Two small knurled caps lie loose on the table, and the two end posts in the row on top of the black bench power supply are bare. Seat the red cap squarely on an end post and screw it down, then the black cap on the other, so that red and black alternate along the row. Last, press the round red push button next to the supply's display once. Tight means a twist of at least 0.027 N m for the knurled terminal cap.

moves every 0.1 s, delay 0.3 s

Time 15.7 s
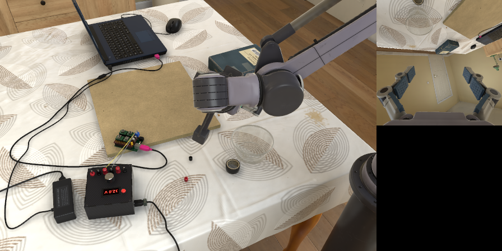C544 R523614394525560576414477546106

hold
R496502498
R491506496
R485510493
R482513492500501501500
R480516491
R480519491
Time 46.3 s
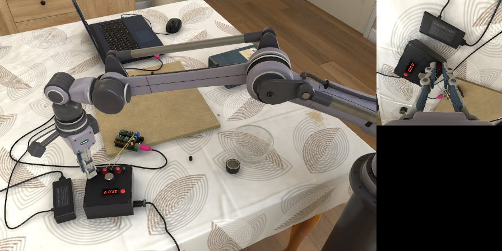C544 R440660380500600500433500575015

R499500504500560500500
R499500504500561500500
R500500504500561500500
R501500503500560500500
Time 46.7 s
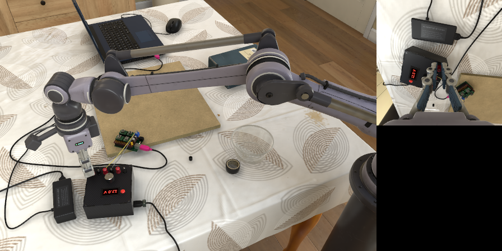C544 R439660381500600500465500594009

R501500503500552500505
R500500500500511500500
R499499498500467500500
R499500496500444500500
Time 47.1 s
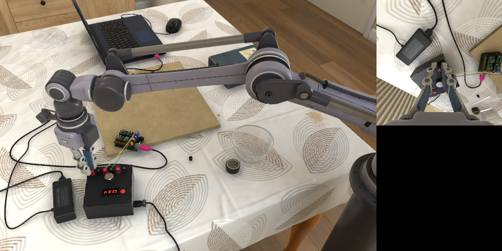C544 R439660382500600500541500591009

R500500496500440500500
R500500496500439500500
R501500497500440500500
R502500497500440500500
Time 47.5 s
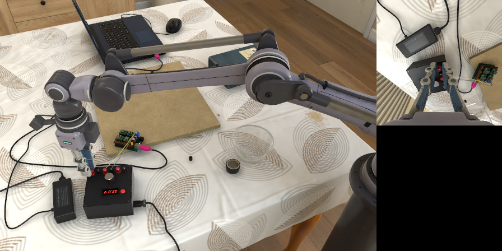C544 R439660382500600500517500598014

R502500497500448500494
R500500499500488500500
R499500502500533500500
R498500503500556500500
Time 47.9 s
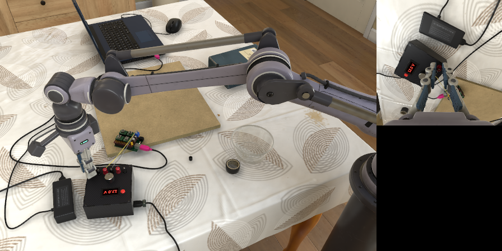C544 R440660380500600500427500569014

R499500504500561500497
R499500504500561500500
R500500504500561500500
R501500503500561500500
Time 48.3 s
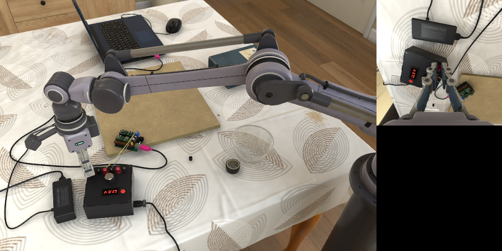C544 R439660380500600500455500589009

R501500503500552500505
R500500500500511500500
R499500498500467500500
R499500496500444500500
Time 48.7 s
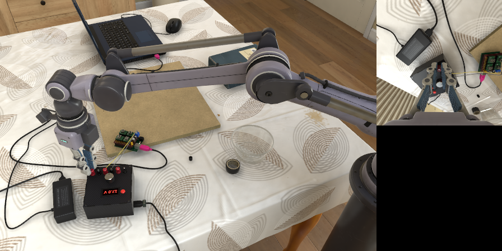C544 R440660382500600500550500586009

R500500496500439500500
R501500496500439500500
R501500497500440500500
R502500497500440501500
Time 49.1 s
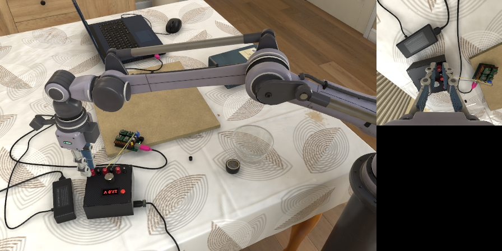C544 R439660381500600499506501600014

R502500498500447501494
R500500499500488500500
R498500501500532499500
R498500503500554500500
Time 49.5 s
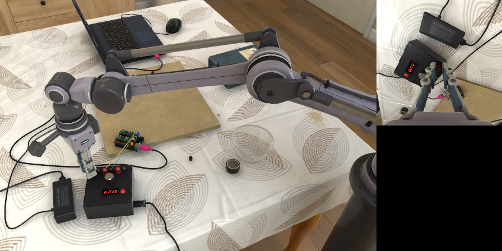C544 R440660380500600500427500568014

R499500504500559500500
R500500504500559500497
R500500504500558500500
R501500504500558500500
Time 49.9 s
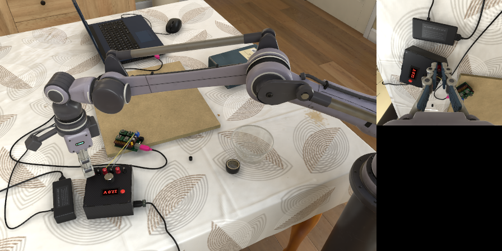C544 R439660380500600500463500593009

R501500503500555499500
R501500502500535499500
hold
hold
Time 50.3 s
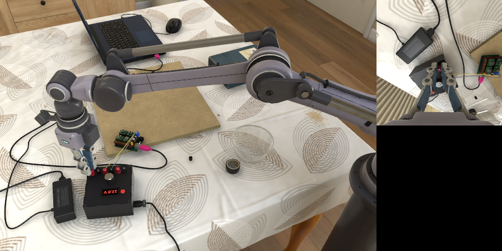C544 R440660382499600500546501589009

hold
R499499499500476500506
R499499497500452500500
R499500496500442500500
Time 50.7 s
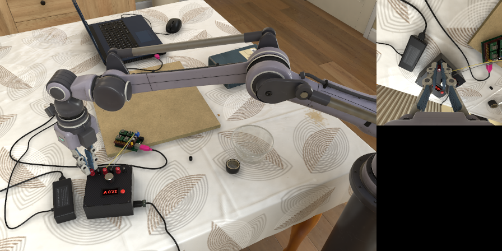C544 R440660382500600500563500577009

R499500496500442501500
R500500496500442501500
R501500496500442500500
R502500497500442500500
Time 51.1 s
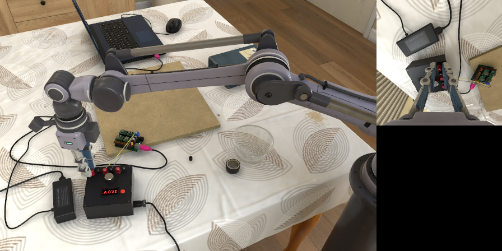C544 R439660381500600500502500600015

R502500498500450500493
R501500500500490500500
R499500502500534500500
R498500503500556500500
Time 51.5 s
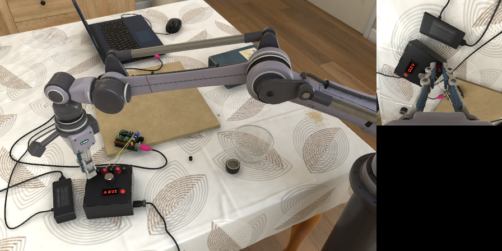C544 R440660380500600500427500568015

R499500504500560500500
R499500504500561500500
R500500504500561499500
R501500503500560499500
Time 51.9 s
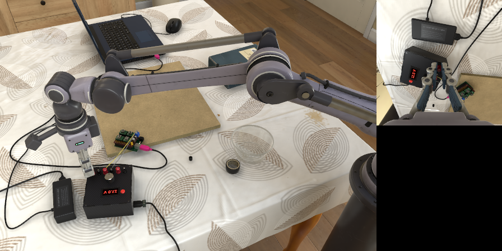C544 R439660381500600500465500594009

R502500503500552500505
R500500500500511500500
R499500498500467500500
R499500496500444500500
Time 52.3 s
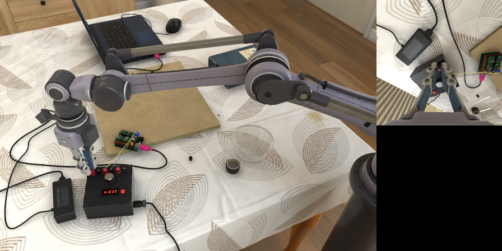C544 R440660382500600500550500587009

R500500496500439500500
R500500496500440500500
R501500496500440500500
R502500497500440500500
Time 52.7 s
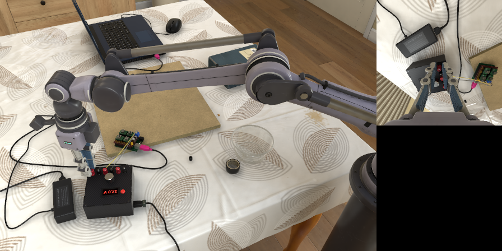C544 R439660381500600500506500600014

R502500498500448500494
R500500500500489500500
R498500501500533500500
R498500503500556500500
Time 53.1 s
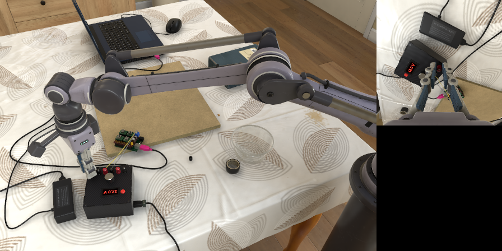C544 R440660380500600500434500575014

R499500504500561500500
R499500504500561500497
R500500504500561500500
R501500503500560500500
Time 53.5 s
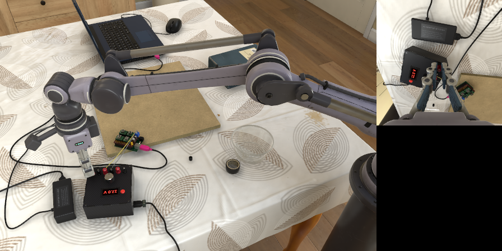C544 R439660381500600500465500594009

R501500503500552500505
R500500500500511500500
R499500498500466500500
R499500496500444500500
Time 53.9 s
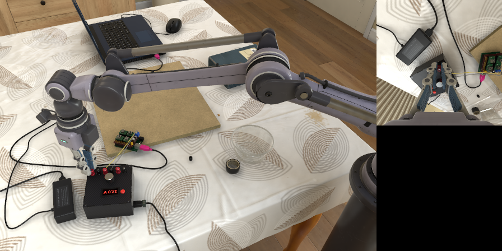C544 R440660382500600500550500586009

R500500496500440500500
R500500496500440500500
R501500497500439501500
R502500497500439501500
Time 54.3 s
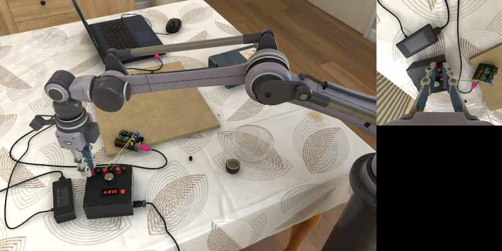C544 R439660381500600500506500600014

R502500498500447500494
R501500499500488500500
R499500502500532500500
R498500503500554500500
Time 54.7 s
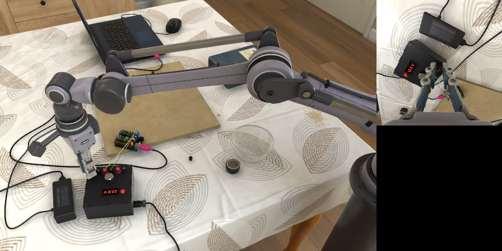C544 R440660380500600500427500568013

R498500503500558499500
R499500504500559500500
R500500504500559500500
R501500504500559500500
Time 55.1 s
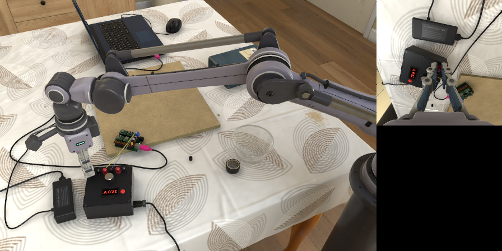C544 R439660380500600500453500588009

R501500503500554500500
R501500502500534500500
R500500501500513500500
R500500500
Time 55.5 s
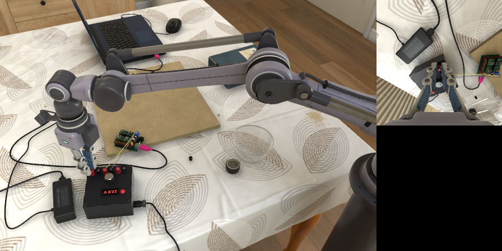C544 R439660382500600500546501589009

hold
R500500500500496500505
R499500498500476500500
R499500497500454500500
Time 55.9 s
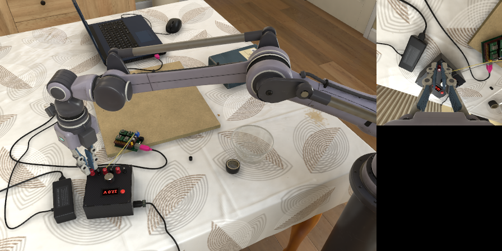C544 R440660382500600500563501577009

R499500496500444500500
R500500497500442500500
R500500496500442500500
R501500496500442500500
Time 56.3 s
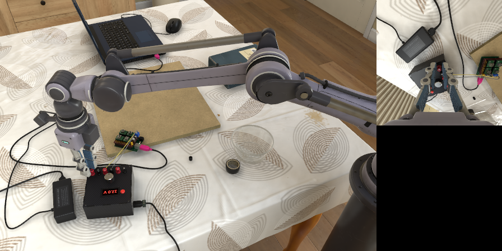C544 R439660382500600500534500594014

R502500497500442500500
R502500498500450501494
R500500500500490500500
R499500502500534500500
